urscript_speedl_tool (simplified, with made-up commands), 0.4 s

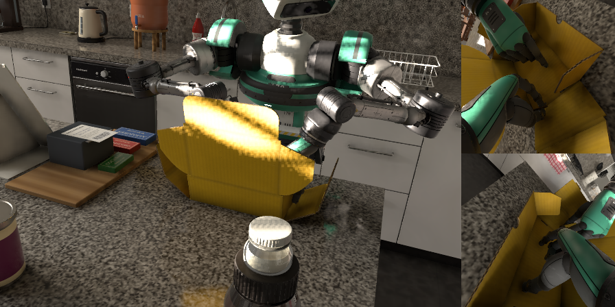R 53 458 887, -7 99 -14, 90 0 -44, 56, tips 15 -2 125, 15 95 125, 6 43 74, -10 41 66, -21 39 59. L 153 438 784, 12 96 -26, 92 -21 -34, 30, tips 14 -37 124, 21 -49 119, 4 -115 124, -10 -40 66, -21 -39 60. Base. Camera 474, 2 40 92, 100 -5 0

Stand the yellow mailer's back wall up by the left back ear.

right: speedl(in_tool([0.000, 0.000, 0.000, 0.00, 0.00, 0.00]), a=5)
right: rq_move(104)
right: set_thumb([0.000, 0.000, 0.000])
right: set_index([0.000, 0.000, 0.000])
right: set_middle([0.000, 0.000, 0.000])
right: set_ring([0.000, 0.000, 0.000])
right: set_little([0.000, 0.000, 0.000])
left: speedl(in_tool([0.013, -0.014, 0.006, 0.00, 0.00, 0.00]), a=5)
left: rq_move(215)
left: set_thumb([0.000, 0.000, 0.000])
left: set_index([0.000, 0.000, 0.000])
left: set_middle([0.000, 0.000, 0.000])
left: set_ring([0.000, 0.000, 0.000])
left: set_little([0.000, 0.000, 0.000])
set_base([0.000, 0.000, 0.000])
